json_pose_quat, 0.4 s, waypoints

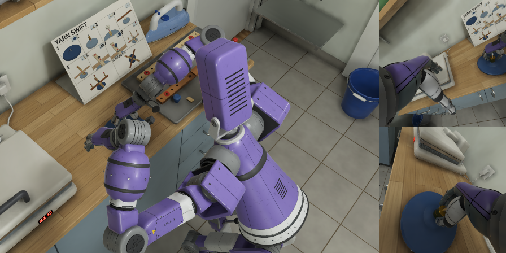R 515 8 67, 1 -1 -100, 71 71 0, 34, tips 15 22 124, 23 71 125, 6 71 125, -10 41 64. L 375 279 336, 0 0 -100, -100 0 0, 96, tips 15 12 123, 21 -106 124, 4 -106 125, -13 -107 122. Base. Camera -130 843 1465, 25 -55 -80, -86 -50 8
{"right": {"position": [0.515, 0.008, 0.067], "rotation": [0.004, 0.384, 0.923, -0.004], "gripper": 0.034, "thumb": [0.015, 0.022, 0.124], "index": [0.023, 0.071, 0.125], "middle": [0.006, 0.071, 0.125], "ring": [-0.010, 0.041, 0.064]}, "left": {"position": [0.375, 0.279, 0.336], "rotation": [0.000, 0.707, -0.707, 0.000], "gripper": 0.096, "thumb": [0.015, 0.012, 0.123], "index": [0.021, -0.106, 0.124], "middle": [0.004, -0.106, 0.125], "ring": [-0.013, -0.107, 0.122]}, "base": [0.000, 0.000, 0.000]}

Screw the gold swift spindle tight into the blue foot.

{"right": {"position": [0.517, 0.008, 0.068], "rotation": [0.002, 0.092, 0.996, 0.001], "thumb": [0.014, 0.022, 0.124], "ring": [-0.010, 0.040, 0.066]}}
